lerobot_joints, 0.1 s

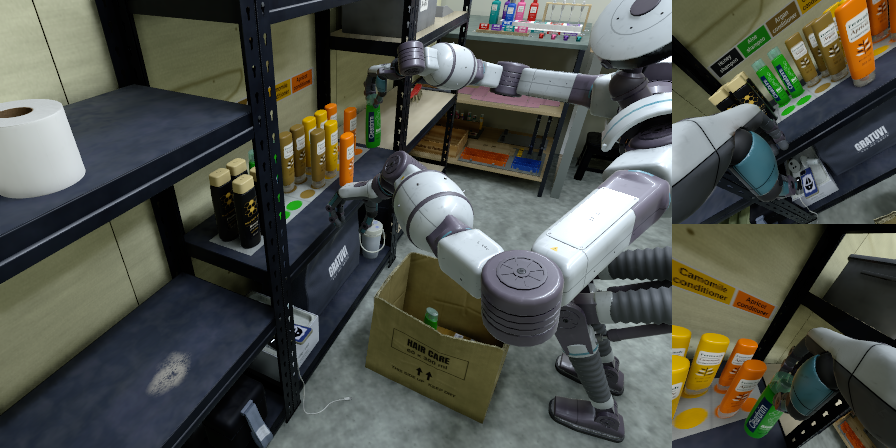R joints 122 38 -69 97 27 -102 82, 944 -229 845, 26 -16 -95, 74 -60 31, 25, tips 21 35 153, 30 81 154, 6 79 154. L joints 102 67 -68 120 40 -64 59, 777 294 668, 15 0 -99, -99 1 -15, 48, tips 21 -23 153, 30 -92 155, 6 -92 154. Torso joints 166. Base. Camera 350 1212 1339, 38 -74 -55, -89 -46 0
{"right_j1.pos": 121.7, "right_j2.pos": 37.8, "right_j3.pos": -68.9, "right_j4.pos": 97.1, "right_j5.pos": 26.9, "right_j6.pos": -101.8, "right_j7.pos": 81.9, "right_grip.pos": 21, "right_thumb_x.pos": 21.2, "right_thumb_y.pos": 34.8, "right_thumb_z.pos": 152.8, "right_index_x.pos": 30.1, "right_index_y.pos": 80.7, "right_index_z.pos": 154.4, "right_middle_x.pos": 5.9, "right_middle_y.pos": 79.1, "right_middle_z.pos": 153.9, "left_j1.pos": 102.3, "left_j2.pos": 67.0, "left_j3.pos": -67.6, "left_j4.pos": 120.5, "left_j5.pos": 39.5, "left_j6.pos": -63.8, "left_j7.pos": 59.4, "left_grip.pos": 41, "left_thumb_x.pos": 21.0, "left_thumb_y.pos": -23.4, "left_thumb_z.pos": 153.2, "left_index_x.pos": 30.2, "left_index_y.pos": -92.2, "left_index_z.pos": 154.5, "left_middle_x.pos": 6.0, "left_middle_y.pos": -92.1, "left_middle_z.pos": 154.4, "t1.pos": 165.7, "forward.pos": 0.0, "left.pos": 0.0, "turn_left.pos": 0.0}

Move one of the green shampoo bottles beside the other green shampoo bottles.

{"right_j1.pos": 120.7, "right_j2.pos": 36.9, "right_j3.pos": -67.5, "right_j4.pos": 102.0, "right_j5.pos": 30.7, "right_j6.pos": -99.7, "right_j7.pos": 80.3, "right_grip.pos": 8, "right_thumb_x.pos": 25.2, "right_thumb_y.pos": 62.8, "right_thumb_z.pos": 143.8, "right_index_x.pos": 29.5, "right_index_y.pos": 60.7, "right_index_z.pos": 147.4, "right_middle_x.pos": 6.6, "right_middle_y.pos": 71.9, "right_middle_z.pos": 150.8, "left_j1.pos": 102.3, "left_j2.pos": 67.0, "left_j3.pos": -67.6, "left_j4.pos": 120.5, "left_j5.pos": 39.5, "left_j6.pos": -63.9, "left_j7.pos": 59.4, "left_grip.pos": 41, "left_thumb_x.pos": 21.1, "left_thumb_y.pos": -23.6, "left_thumb_z.pos": 153.2, "left_index_x.pos": 30.2, "left_index_y.pos": -91.8, "left_index_z.pos": 154.5, "left_middle_x.pos": 6.0, "left_middle_y.pos": -92.1, "left_middle_z.pos": 154.3, "t1.pos": 165.8, "forward.pos": 0.0, "left.pos": 0.0, "turn_left.pos": 0.0}
